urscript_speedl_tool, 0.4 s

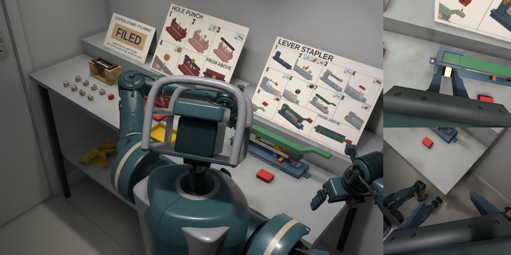R 375 779 775, -7 91 41, 98 -2 21, 105. L 181 872 1230, 32 88 36, 74 0 -67, 24. Base. Camera 966, 0 58 82, 100 -1 0

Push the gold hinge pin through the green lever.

speedl(in_tool([0.000, 0.000, 0.000, 0.00, 0.00, 0.00]), a=5) # right
rq_move(11) # right
speedl(in_tool([-0.004, 0.000, -0.002, 0.00, -0.02, 0.00]), a=5) # left
rq_move(174) # left
set_base([0.000, 0.000, 0.000])
